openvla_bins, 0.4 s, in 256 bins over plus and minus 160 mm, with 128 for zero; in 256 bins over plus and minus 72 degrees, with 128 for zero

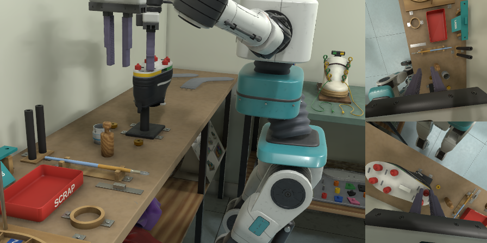R -102 -176 1276, -4 95 32, 7 32 -94, 20. L -159 -150 1003, -4 94 33, -96 -13 25, 30. Base. Camera 485, 4 -95 -32

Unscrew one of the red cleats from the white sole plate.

128 128 128 128 131 129 69 128 128 128 128 128 128 60 128 128 128
